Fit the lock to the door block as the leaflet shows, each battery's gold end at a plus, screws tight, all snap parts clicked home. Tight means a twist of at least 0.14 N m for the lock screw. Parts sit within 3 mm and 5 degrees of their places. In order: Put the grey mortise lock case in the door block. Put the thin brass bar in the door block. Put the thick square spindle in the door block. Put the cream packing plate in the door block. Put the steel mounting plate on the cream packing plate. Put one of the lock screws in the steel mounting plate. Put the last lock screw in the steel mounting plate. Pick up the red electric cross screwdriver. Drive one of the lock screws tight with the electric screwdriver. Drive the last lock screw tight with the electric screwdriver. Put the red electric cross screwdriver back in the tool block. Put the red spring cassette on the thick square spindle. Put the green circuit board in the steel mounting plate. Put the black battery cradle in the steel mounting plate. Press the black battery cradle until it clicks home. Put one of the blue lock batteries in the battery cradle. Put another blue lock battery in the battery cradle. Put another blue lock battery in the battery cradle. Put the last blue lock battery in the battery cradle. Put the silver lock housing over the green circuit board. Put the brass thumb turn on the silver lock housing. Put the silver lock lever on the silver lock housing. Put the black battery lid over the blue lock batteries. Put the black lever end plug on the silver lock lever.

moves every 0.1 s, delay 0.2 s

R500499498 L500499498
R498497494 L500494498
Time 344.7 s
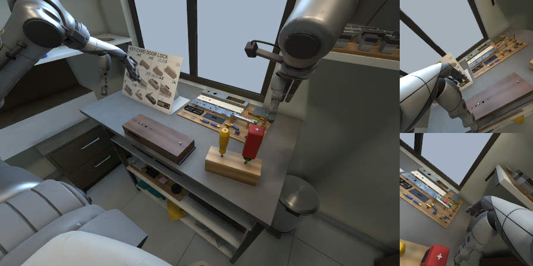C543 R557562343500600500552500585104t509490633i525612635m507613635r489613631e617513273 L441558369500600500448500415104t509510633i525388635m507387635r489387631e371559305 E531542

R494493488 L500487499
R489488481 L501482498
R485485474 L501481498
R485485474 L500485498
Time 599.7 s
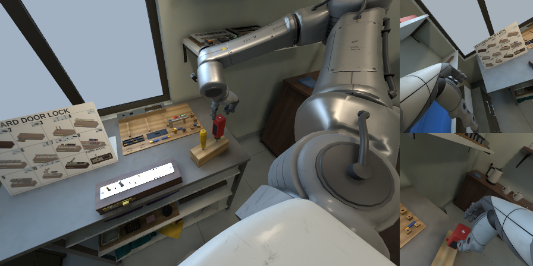C546 R525599378488598514580502560056t513515634i525587635m507587635r489543571e588514350 L350549216500600500563500422104t509510633i525388635m507387635r489387631e384553129 E461546

R465506538498486497500
R465515538499485497500
R466520536499485498500
R468523534500486499500e465510515
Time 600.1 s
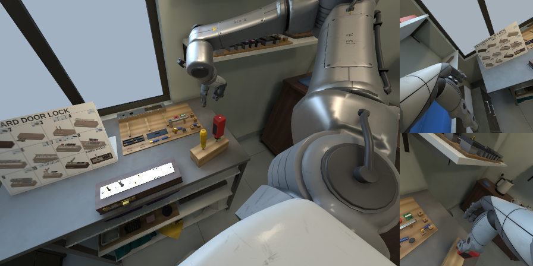C546 R511596392490599508567501574056t513515634i525587635m507587635r489543571e576514356 L350549216500600500563500422104t509510633i525388635m507387635r489387631e384553129 E461546

R468525534500486499500e464512514
R469528534500486498500
R469529533500487498500
R470531532501487498500
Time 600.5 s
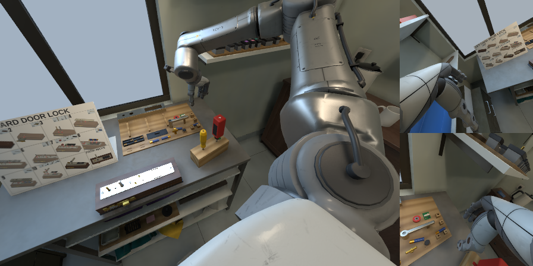C546 R497606407492600503551501586056t513515634i525587635m507587635r489543571e562519362 L350549215500600500563500422104t509510633i525388635m507387635r489387631e384553129 E461546

R470532531501487499500
R472534530501488499500
R473535529501488498500
R473538528501488498500
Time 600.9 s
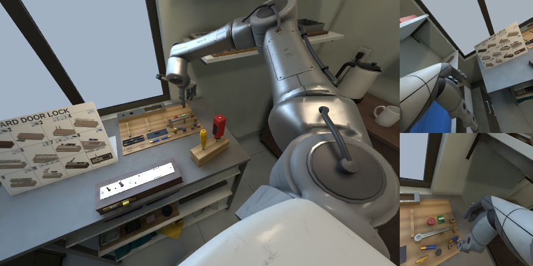C546 R484619421496600501534500594056t513515634i525587635m507587635r489543571e548529366 L350549215500600500563500422104t509510633i525388635m507387635r489387631e385553129 E461546

R474539527501489499500
R478540524502490499500
R482540520502492499500
R488534513502494500500
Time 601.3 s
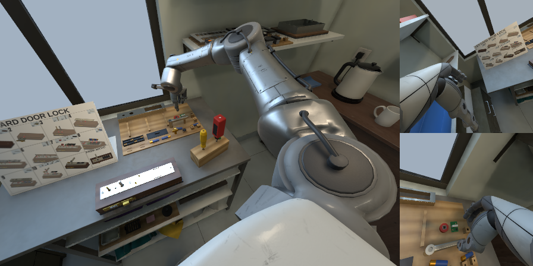C546 R473635432499600500518500598056t513515634i525587635m507587635r489543571e533545367 L350549215500600500563500422104t509510633i525388635m507387635r489387631e385553129 E461546

R494527506
R498519502
R501513500
R501506500
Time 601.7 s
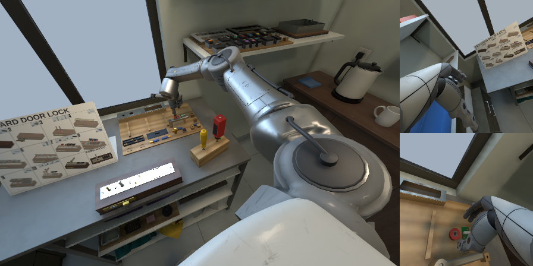C546 R468648437501600501511499599056t513515634i525587635m507587635r489543571e527555365 L350549215500600500563500422104t509510633i525388635m507387635r489387631e385553129 E461546

hold
hold
hold
R502502499500499500500t501503500i500497500m500497500
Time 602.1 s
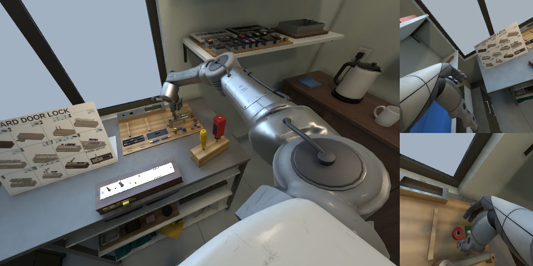C546 R468651438500600502511498599056t513515634i525587635m507587635r489543571e526557365 L350549215500600500563500422104t509510633i525388635m507387635r489387631e385553129 E461546

R502506499t501505500i500495500m500495500
R502510499m500495500
R501511499t501504500i500495500m500495500
R501512499t500501500i500499500m500499500
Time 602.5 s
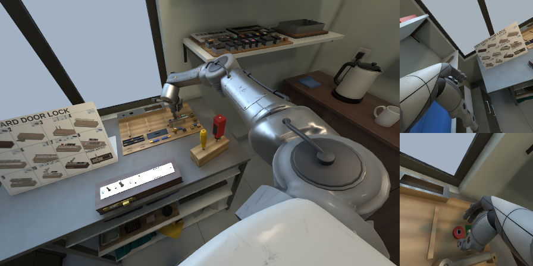C546 R468653438500600502510498599047t513519634i525583635m507582635r489543571e526559365 L350549215500600500563500422104t509510633i525388635m507387635r489387631e385553129 E461546

R501512499t501511499i500495500m500495499r500501499
R501509499t500500501i500499500m500499500r500501500
R501505500t500502500i500498500m500498500
Rt499497500i500501500m500501500r500500501
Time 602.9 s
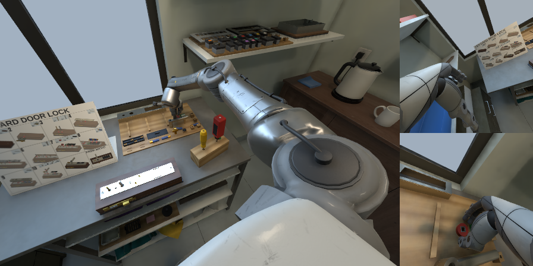C546 R468659437500600502510498599037t514525634i525578635m506578635r489544571e524562364 L350549215500600500563500422104t509510633i525388635m507387635r489387631e385553129 E461546

Rm500501500
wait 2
Rt500501500i500499500m500499500
Rt501505500i500496500m500496500
hold
Ri500496500m500496500
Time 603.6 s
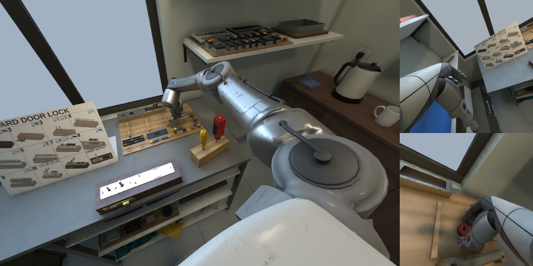C546 R468659438500600502510498599040t514523634i525579635m506579635r489544572e524563364 L350549215500600500563500422104t509510633i525388635m507387635r489387631e385553129 E461546

Rt500503500i500496500m500496500
Rt500503500i500496500m500496500
Rt501503500i500496500m500496500
Rt500499500i501500500m500496500
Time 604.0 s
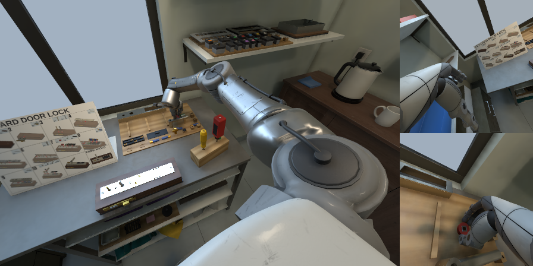C546 R468659438500600502510498599029t515528634i525573635m506573635r489544572e524563364 L350549215500600500563500422104t509510633i525388635m507387635r489387631e385553129 E461546

Rt500504499i500498499m500499499r500500499
Rt501511498i499496499m500497499r500500497
Rt501516496i499493498m500495498
Rt501514496r500500497
Rt501514496i499491498m500493497r500500497
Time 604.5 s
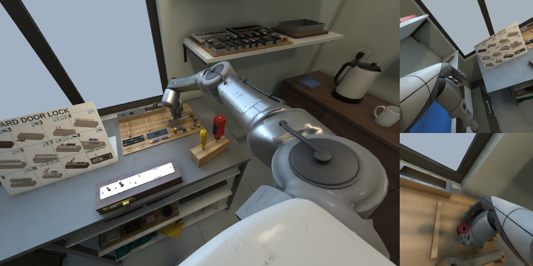C546 R468659438500600502510498599026t515530634i526572635m506571635r489544570e524563364 L350549215500600500563500422104t509510633i525388635m507387635r489387631e385553129 E461546

Rt501514496r500500497
Rt501514497r500500497
Rt501514496r500501497
Rt501515496r500501497
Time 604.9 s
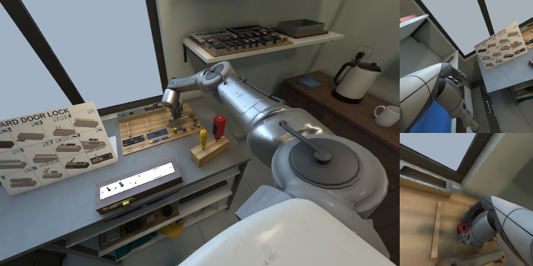C546 R468659438500600502510498599025t515530634i526572635m507571635r489544566e524563364 L350549215500600500563500422104t509510633i525388635m507387635r489387631e385553129 E461546

Rt501516496m500493498r500501497
R502493499t501516496r500501497
R501485499t501516496i498491498
R500474497t501516496r500501499
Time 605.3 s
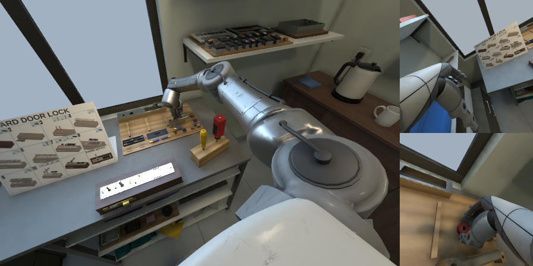C546 R468659438500600502510498599025t515530634i526572635m507571635r489545562e524562364 L350549215500600500563500422104t509510633i525388635m507387635r489387631e385553129 E461546

R499467492t501515496r500501499
R496461482t501516496
R492459472t501516496e506463502
R489463463t501516496e501463500
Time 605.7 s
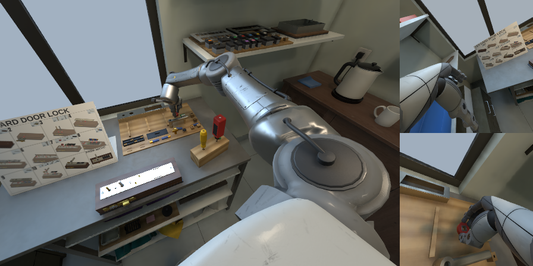C546 R468648435500600502510498599025t515530634i525572635m507571635r489546560e528551366 L350549215500600500563500422104t509510633i525388635m507387635r489387631e385553129 E461546

R487469457499501499500t501516496e498469498
R485476452t500516495
R484482450t500516495
R484486449499501500500t500516496
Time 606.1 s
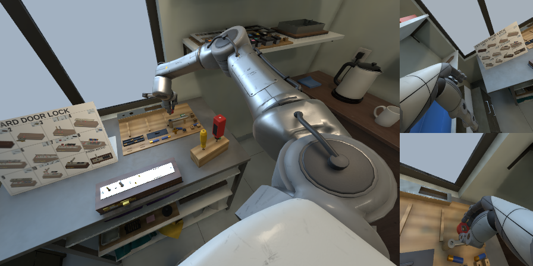C546 R462634420500600503511497599025t515530634i525572636m507571635r489547560e529537366 L350549215500600500563500422104t509510633i525388635m507387635r489387631e385553129 E461546

R484488449t500515496
R484491448499501499500t500515496
R483493448499501499500t500516496
R483495447499501499500t500516496
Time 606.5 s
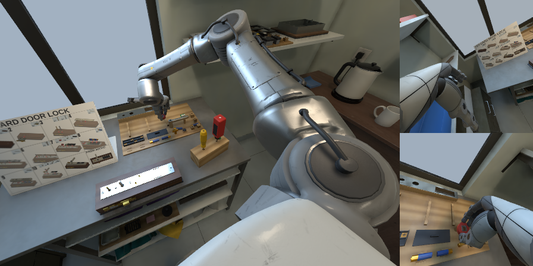C546 R455628399499600503512497599025t515530634i525572636m507570635r489547560e525530364 L350549215500600500563500422104t509510633i525388635m507387635r489387631e385553129 E461546

R483496448499501499500t500516496
R483498447499501500500t500516496
R483499447499501500500t500516496
R484500447t500516496
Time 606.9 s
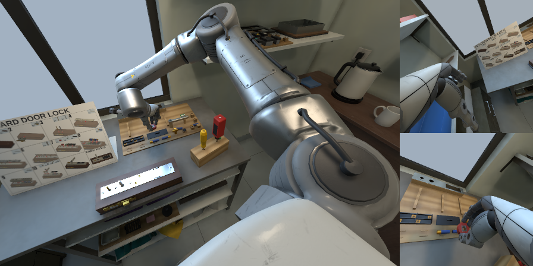C546 R448626377500600502513498599025t515530634i525572636m507570635r489547560e515528361 L350549215500600500563500422104t509510633i525388635m507387635r489387631e385553129 E461546

R483501447499501499500t500516495i499491497
R483502448t500516495
R484503448500501500500t500516496e462505481
R484505449500501500500t500516496
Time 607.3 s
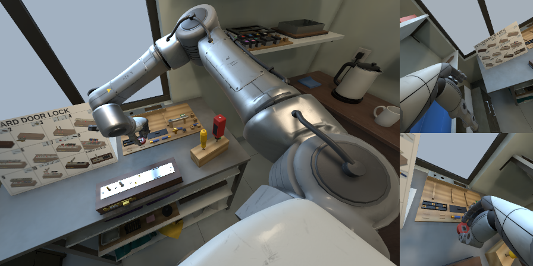C546 R440626355500600502515498599025t515530634i526571635m507570635r489547560e501529355 L350549215500600500563500422104t509510633i525388635m507387635r489387631e385553129 E461546

R484506449500501500500t500516496
R485507451499501500500t500516495
R486508454499501500500t500516495m500494498
R489509464t500516495
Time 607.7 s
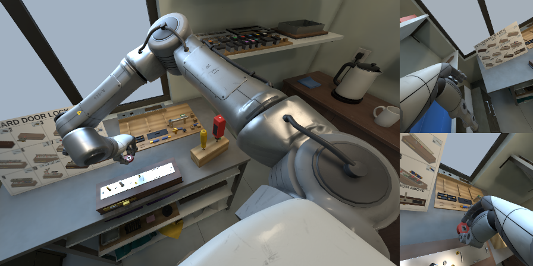C546 R433629333500600502516498599025t515530634i526571635m507570635r489547560e486533346 L350549216500600500563500422104t509510633i525388635m507387635r489387631e385553129 E461546

R492509475t500516495
R497510487t500516496
R501509496t500516496
R502505500t499516496
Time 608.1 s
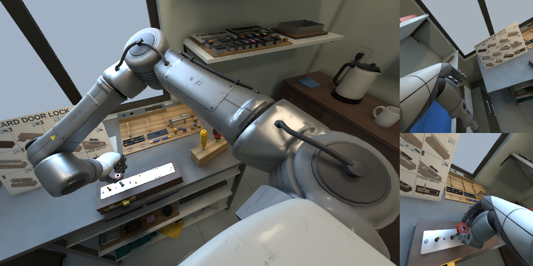C546 R428633319500600502517498599025t515530634i526571635m507570635r489547560e478538340 L350549216500600500563500422104t509510633i525388635m507387635r489387631e385553129 E461546

Rt499516495i499492498
Rt499516495
Rt499516495
R501500500t499516496
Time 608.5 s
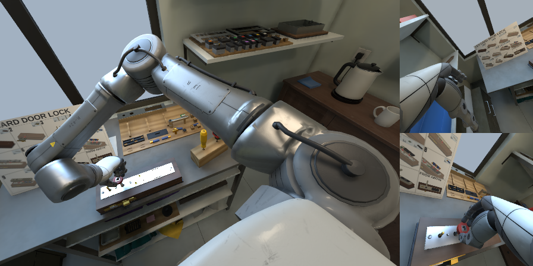C546 R428635319500600501517498599025t515530634i526571635m507570635r489547560e478539340 L350549216500600500563500422104t509510633i525388635m507387635r489387631e385553129 E461546

R502502500500498500500t499516496
R502505500500495500500t499516496
R502509500t499516496
R502511500t499516496
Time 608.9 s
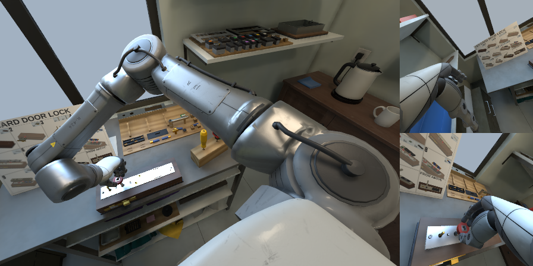C546 R428636319500600502515498599025t515530634i526571635m507570635r489547560e478539340 L350549216500600500563500422104t509510633i525388635m507387635r489387631e385553129 E461546

R501512500t499516496
R501512500t499516495
R502512500t499516495
R502511500t499516495
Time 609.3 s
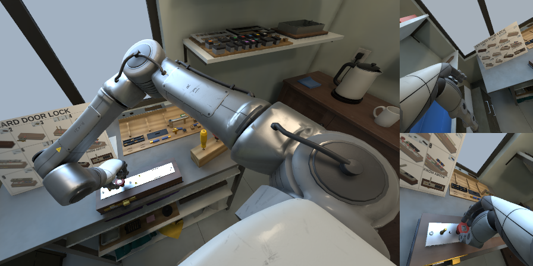C546 R428641319500600502513498599025t515530634i526571635m507570635r489547560e477543340 L350549216500600500563500422104t509510633i525388635m507387635r489387631e385553129 E461546

R501508500t499516496
R501504500t499516496
R501501500t499516496
Rt499516496
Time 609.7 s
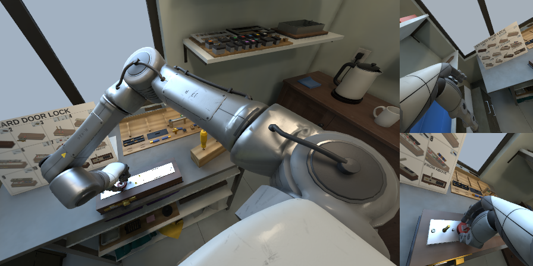C546 R428645319500600501513498599025t515530634i526571635m507570635r489547560e476546339 L350549216500600500563500422104t509510633i525388635m507387635r489387631e385553129 E461546

Rt499516495
Rt499516495
Rt499512497i499494499m500495499
Rt500504499i500498499m500498499
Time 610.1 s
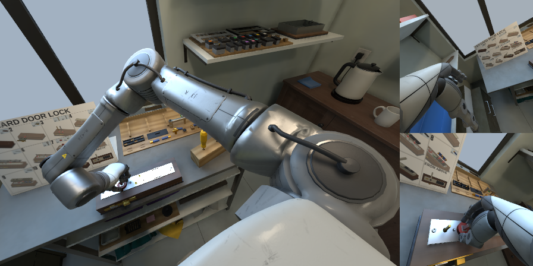C546 R428646319500600501513498599024t515530634i526572635m507570635r489547560e476546339 L350549216500600500563500422104t509510633i525388635m507387635r489387631e385553129 E461546

Rt500499500i500500499m500500499
Ri500501500m500501500
Rt500499500m500501500
Ri500501500m500501500
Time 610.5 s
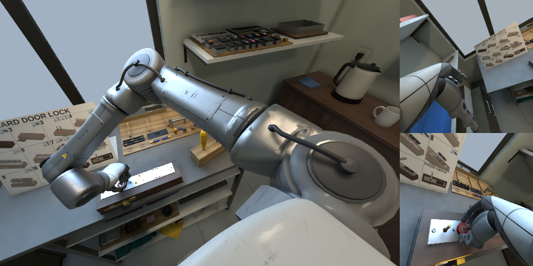C546 R428646319500600501513498599028t515528634i526573635m507572635r489547560e476546339 L350549216500600500563500422104t509510633i525388635m507387635r489387631e385553129 E461546

Rt500497500i500503500m500503500
Rt499494500i500506500m500507500r500499503
Rt499493500i499507500m500507500r500499505
Ri499504500m500505500r500499506
